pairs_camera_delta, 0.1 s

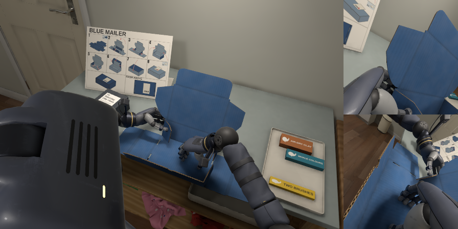R 73 178 947, -1 71 70, -81 -41 41, 51, tips 15 13 125, 21 80 126, 4 79 126, -12 81 122, -27 83 109. L -16 38 1025, 88 47 -5, -36 60 -72, 42, tips 15 -16 125, 21 -75 125, 4 -73 125, -13 -74 122, -27 -78 110. Base. Camera 1601, 1 -72 -69

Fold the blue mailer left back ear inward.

R: position x=+2 y=+14 z=+12 rotation rx=-0.7 ry=+0.0 rz=+0.1 grip=-4 thumb thumb_x=+0 thumb_y=+3 thumb_z=-1 index index_x=+0 index_y=+3 index_z=+0 middle middle_x=+0 middle_y=-2 middle_z=+1 ring ring_x=+0 ring_y=+0 ring_z=+0 | L: position x=+7 y=+0 z=+2 rotation rx=-1.2 ry=+1.3 rz=-1.4 grip=-1 thumb thumb_x=+1 thumb_y=+0 thumb_z=-1 index index_x=+0 index_y=+1 index_z=+0 middle middle_x=+0 middle_y=+4 middle_z=+0 ring ring_x=+0 ring_y=+6 ring_z=+0 little little_x=+0 little_y=+6 little_z=+0 | base forward=+0 left=+0 turn_left=+0.0
